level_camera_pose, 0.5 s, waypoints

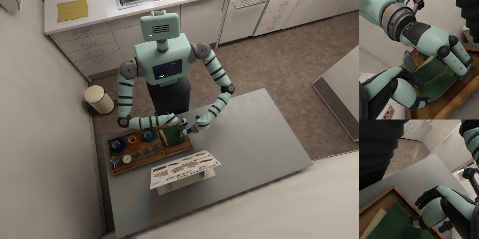R -5 1157 455, -10 99 -4, 94 11 32, 26, tips 13 20 104, 18 59 105, 4 59 105. L 19 1152 371, -14 99 -4, 94 15 32, 26, tips 13 -20 104, 18 -59 105, 3 -59 105. Base. Camera 2066, -2 92 40, 100 2 0
R499789364490599496594511532026t500500500i500500500m500500500 L505788343486599496594515532026t500500500i500500500m500500500 B500500500

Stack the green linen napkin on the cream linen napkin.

R498787364491600497595510530018t500504500i500496500m500495500 L505787343487599496594513532040t500507500i500493500m500493500
